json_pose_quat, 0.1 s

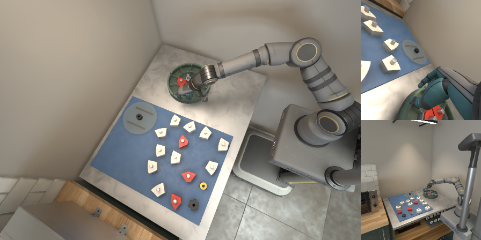R 636 75 94, 1 -1 -100, 95 33 0, 16, tips 13 20 105, 12 59 105, 6 37 59. Base. Camera 408 418 855, 24 -28 -93, -90 -43 -10
{"arm": {"position": [0.636, 0.075, 0.094], "rotation": [0.006, 0.581, 0.814, -0.003], "gripper": 0.016, "thumb": [0.013, 0.020, 0.105], "index": [0.012, 0.059, 0.105], "middle": [0.006, 0.037, 0.059]}, "base": [0.000, 0.000, 0.000]}

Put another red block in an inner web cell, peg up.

{"arm": {"position": [0.622, 0.110, 0.095], "rotation": [0.002, 0.492, 0.870, -0.002], "middle": [0.006, 0.037, 0.061]}}
